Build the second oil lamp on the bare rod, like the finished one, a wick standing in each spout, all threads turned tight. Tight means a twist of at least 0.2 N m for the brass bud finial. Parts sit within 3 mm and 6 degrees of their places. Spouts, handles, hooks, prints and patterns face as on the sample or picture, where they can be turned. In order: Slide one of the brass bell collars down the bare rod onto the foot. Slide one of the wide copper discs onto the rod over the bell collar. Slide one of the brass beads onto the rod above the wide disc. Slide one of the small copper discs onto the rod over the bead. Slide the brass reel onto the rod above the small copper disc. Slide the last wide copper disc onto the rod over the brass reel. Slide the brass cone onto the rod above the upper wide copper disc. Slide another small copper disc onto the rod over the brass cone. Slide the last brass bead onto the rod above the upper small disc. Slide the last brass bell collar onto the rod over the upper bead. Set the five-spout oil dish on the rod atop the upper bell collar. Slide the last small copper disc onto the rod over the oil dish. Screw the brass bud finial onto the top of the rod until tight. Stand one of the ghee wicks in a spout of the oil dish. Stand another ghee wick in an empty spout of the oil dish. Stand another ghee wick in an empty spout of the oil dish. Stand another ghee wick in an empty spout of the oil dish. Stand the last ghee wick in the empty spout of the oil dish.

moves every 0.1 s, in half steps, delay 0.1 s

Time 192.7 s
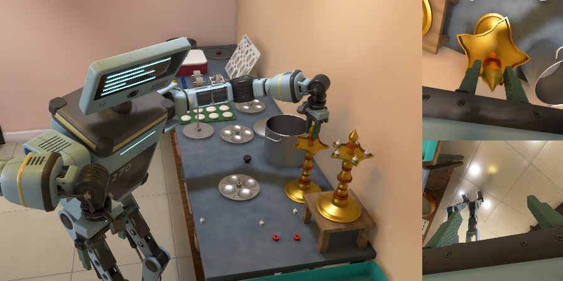C531 R436693436499600500445500416110e359635439 L603711604500600500451500587039e535675635

L500500500498392499500
L500500500500392500500
L500500500500392500500
L500500500500392500500
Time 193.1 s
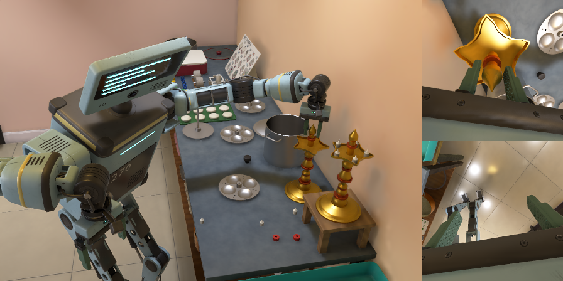C531 R436693436499600500445500416110e359635439 L603711604500600500401500514039e535676635

L500500500500392500500
L500500500501392498500
L500500500499392497500
L500500500498392499500
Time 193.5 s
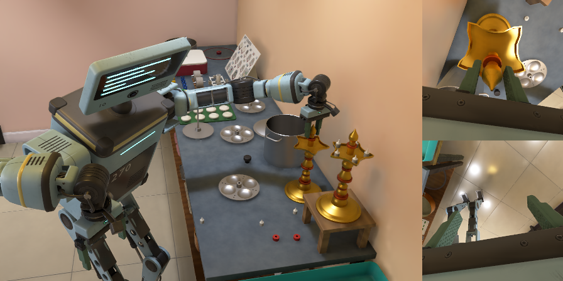C531 R436693436499600500445500416110e359635439 L603711604500600500417500445039e535677634

L500502500500392500500
L500500500500392500500
L500500500500392500500e497496503
L500500500498392499500
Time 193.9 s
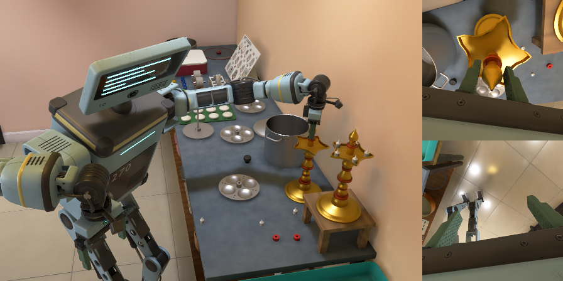C531 R436693436499600500445500416110e359635439 L603711604500600500483500401039e535677634

L500500500501392498500
L500500500500392500500
L500500500500392500500
L500500500500392500500
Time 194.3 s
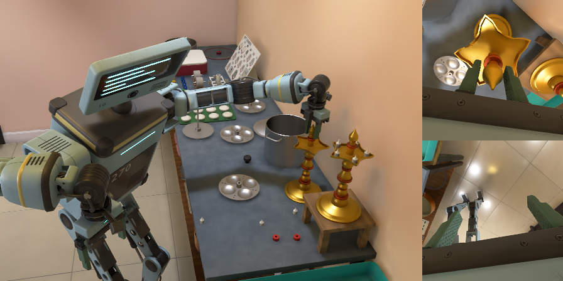C531 R436693436499600500445500416110e359635439 L603711604500600500561500421039e535677634

L498500499498392499500
L500500500498392499500
L500500500500392500500
L500500500500392500500
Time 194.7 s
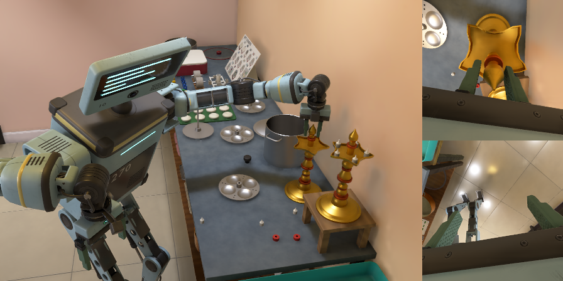C531 R436693436499600500445500416110e359635439 L603711604500600500600500501039e535678634

L500500500500396500500
L500500500500414500500
L500500500500442500484
L500500500500490500500
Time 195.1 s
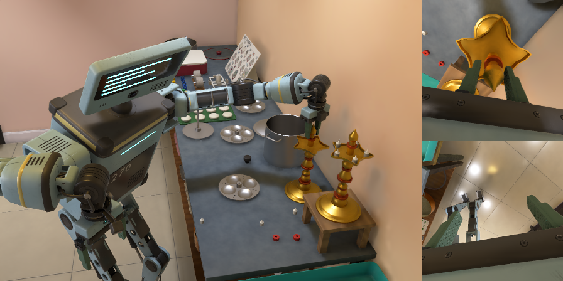C531 R436693436499600500445500416110e359635439 L603711604500600500576500565039e535679634

L500500500500538500500
L498500499500576500500
L498500499500598500500
L498500499502608501493
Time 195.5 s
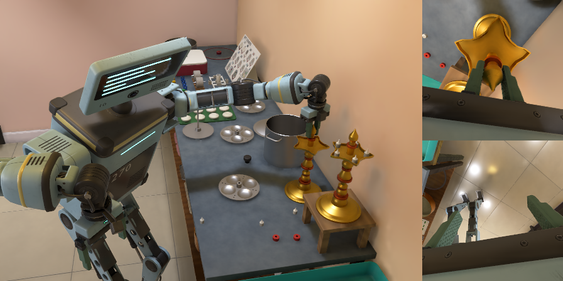C531 R436693436499600500445500416110e359635439 L603711604500600500589500545029e535679634

L498500499502610501504
L498500499502610501500
L498500499502610501500
L498500499502610501500
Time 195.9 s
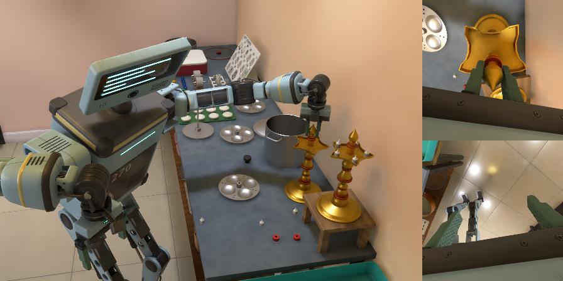C531 R436693436499600500445500416110e359635439 L603711604500600500590499457029e535678634

L498500499502610501500
L496500498502610501500
L496500498502610501500
L498500499504612502500
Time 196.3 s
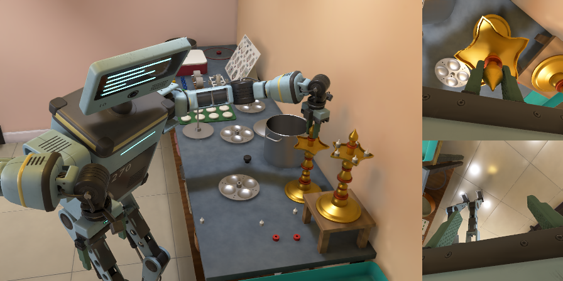C531 R436693436499600500445500416110e359635439 L603711604501600499539499408029e535678635

L498500499504610502500
L498500499504610502500
L498500499504610500500
L498500499504610500500
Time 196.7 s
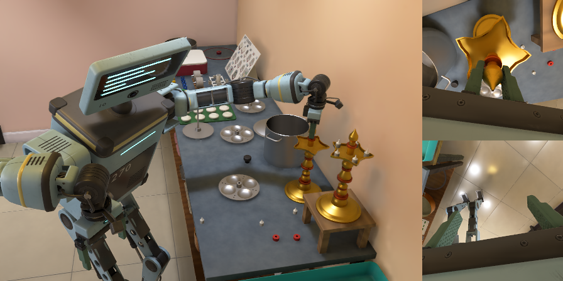C531 R436693436499600500445500416110e359635439 L603711604500600499459499409029e535677634

L498500499503610499500
L498500499503610499500
L498500499503608499500
L498498499503608499500
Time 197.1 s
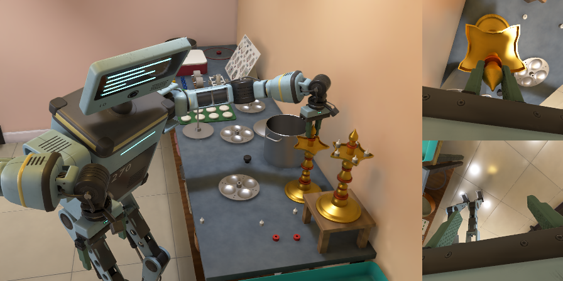C531 R436693436499600500445500416110e359635439 L603712604499600499405499469029e535677634

L498498499501610498500
L498498499501610498500
L498498499501610498500
L498498499501608498500
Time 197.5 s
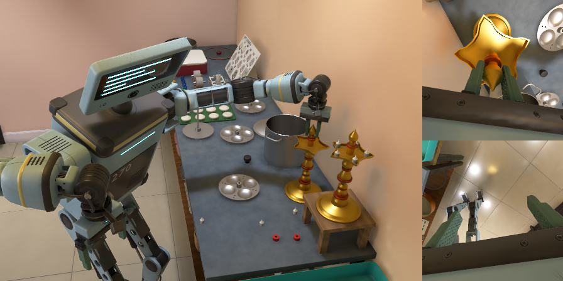C531 R436693436499600500445500416110e359635439 L603712604499600500418499557029e535676634

L498498499500608500500
L498498499500610500500
L498498499500606500500
L498498499500586500500
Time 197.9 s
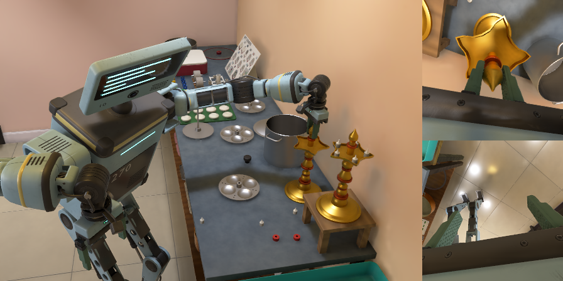C531 R436693436499600500445500416110e359635439 L603712604500600500476500597029e535676635

L498498499500562500500e498490504
L498498499500534500500
hold
hold
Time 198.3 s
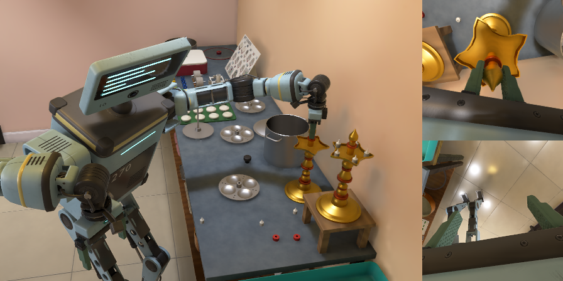C531 R436693436499600500445500416110e359635439 L603712604500600500524500597029e535675636

L498498499500476500510
L498498499500450500500
L498498499500424500500
L500500500500402500500
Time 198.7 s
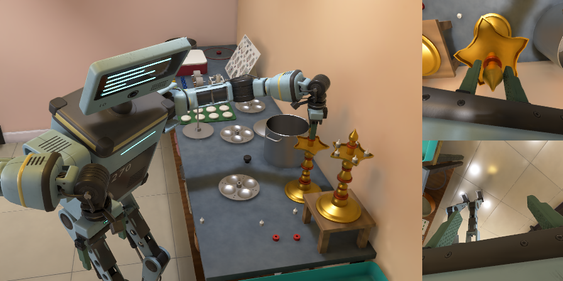C531 R436693436499600500445500416110e359635439 L603711604500600500507500600039e535675635

L502502501500394500500
L500500500498392499500
L500500500498392499500
L500500500500392500500
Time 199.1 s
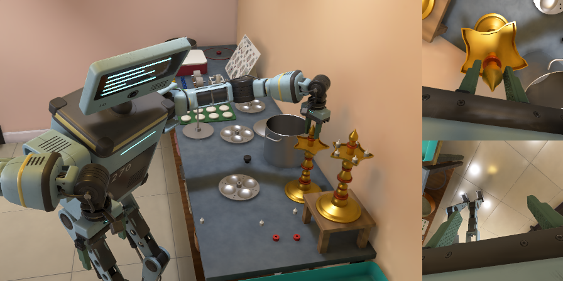C531 R436693436499600500445500416110e359635439 L603711604500600500427500569039e535675635

L500500500500392500500
L500500500500394500500
L500500500500392500500
L501500498499392497500
